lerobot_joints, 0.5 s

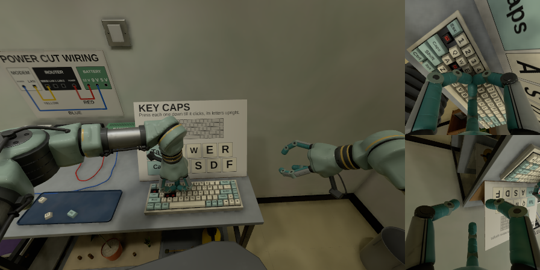R joints -14 59 40 134 109 -98 -7, 395 -406 130, 65 27 -71, 26 80 54, 56, tips 0 -36 147, 31 18 147, -31 18 146. L joints 92 7 -100 91 -117 97 42, 471 -41 37, 0 0 -100, 98 -22 0, 3, tips 0 8 133, 9 -5 133, -8 -5 133. Torso joints 264. Base. Camera 108 -27 534, 77 -22 -60, -28 -96 0
{"right_j1.pos": -13.7, "right_j2.pos": 58.8, "right_j3.pos": 39.8, "right_j4.pos": 133.6, "right_j5.pos": 108.5, "right_j6.pos": -98.4, "right_j7.pos": -7.0, "right_grip.pos": 39, "right_thumb_x.pos": 0.0, "right_thumb_y.pos": -36.0, "right_thumb_z.pos": 146.6, "right_index_x.pos": 31.2, "right_index_y.pos": 18.1, "right_index_z.pos": 146.5, "right_middle_x.pos": -31.0, "right_middle_y.pos": 18.0, "right_middle_z.pos": 146.3, "left_j1.pos": 92.4, "left_j2.pos": 6.8, "left_j3.pos": -99.7, "left_j4.pos": 90.7, "left_j5.pos": -117.4, "left_j6.pos": 96.6, "left_j7.pos": 41.6, "left_grip.pos": 2, "left_thumb_x.pos": 0.0, "left_thumb_y.pos": 8.5, "left_thumb_z.pos": 132.6, "left_index_x.pos": 8.8, "left_index_y.pos": -4.7, "left_index_z.pos": 132.8, "left_middle_x.pos": -8.4, "left_middle_y.pos": -4.6, "left_middle_z.pos": 132.9, "t1.pos": 264.5, "forward.pos": 0.0, "left.pos": 0.0, "turn_left.pos": 0.0}

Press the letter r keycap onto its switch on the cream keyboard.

{"right_j1.pos": -13.6, "right_j2.pos": 58.9, "right_j3.pos": 39.5, "right_j4.pos": 133.5, "right_j5.pos": 108.5, "right_j6.pos": -98.3, "right_j7.pos": -7.1, "right_grip.pos": 39, "right_thumb_x.pos": 0.0, "right_thumb_y.pos": -36.0, "right_thumb_z.pos": 146.6, "right_index_x.pos": 31.1, "right_index_y.pos": 18.0, "right_index_z.pos": 146.5, "right_middle_x.pos": -31.0, "right_middle_y.pos": 18.1, "right_middle_z.pos": 146.2, "left_j1.pos": 91.5, "left_j2.pos": 6.7, "left_j3.pos": -100.1, "left_j4.pos": 90.2, "left_j5.pos": -117.9, "left_j6.pos": 95.9, "left_j7.pos": 41.6, "left_grip.pos": 0, "left_thumb_x.pos": 0.0, "left_thumb_y.pos": 4.0, "left_thumb_z.pos": 131.6, "left_index_x.pos": 3.2, "left_index_y.pos": -2.5, "left_index_z.pos": 130.8, "left_middle_x.pos": -2.9, "left_middle_y.pos": -1.2, "left_middle_z.pos": 131.0, "t1.pos": 264.4, "forward.pos": 0.1, "left.pos": 0.1, "turn_left.pos": 0.0}
